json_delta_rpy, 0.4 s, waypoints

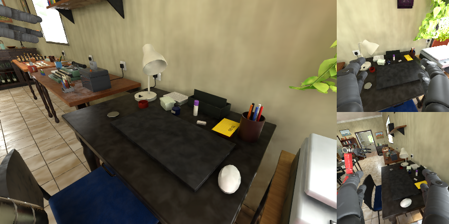R 445 -47 1184, 16 97 -17, 97 -19 -15, 126, tips 18 -74 147, 18 74 147, -18 74 147, -18 -74 147. L 261 564 1171, 93 -24 -27, -27 -96 -7, 123, tips 18 70 147, 18 -69 147, -18 -69 147, -18 69 147. Camera 173 61 1156, 66 59 -47, 67 -75 0

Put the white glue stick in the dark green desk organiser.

{"right": {"position": {"x": 0.4, "y": 0.7, "z": 0.0}}, "left": {"position": {"x": 95.3, "y": -17.3, "z": -15.8}, "rotation": {"roll": 0.1, "pitch": 0.0, "yaw": 0.0}, "grip": 0.75, "thumb": {"thumb_x": 0.0, "thumb_y": -12.3, "thumb_z": 0.0}, "index": {"index_x": 0.0, "index_y": 16.7, "index_z": 0.0}, "middle": {"middle_x": 0.0, "middle_y": 16.7, "middle_z": 0.0}, "ring": {"ring_x": 0.0, "ring_y": -16.7, "ring_z": 0.0}}}
